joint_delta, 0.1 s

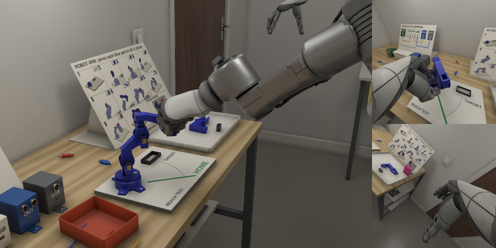R joints 64 106 -49 115 -77 59 -165, 498 -360 302, 0 0 -100, 96 29 0, 104, tips 9 -10 133, 25 112 135, 6 113 135, -11 113 131. L joints 50 113 -82 133 17 -36 144, 537 471 167, 41 -36 -84, -69 -72 -3, 4, tips 16 -36 133, 17 -62 135, 7 -49 68, -12 -47 60. Torso joints 705. Camera 52 1268 545, 45 -81 -36, -87 -48 0

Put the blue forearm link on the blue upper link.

Ri500500500m500500500 L496498495493478508519496t503463482i508537479m500500500r500501500
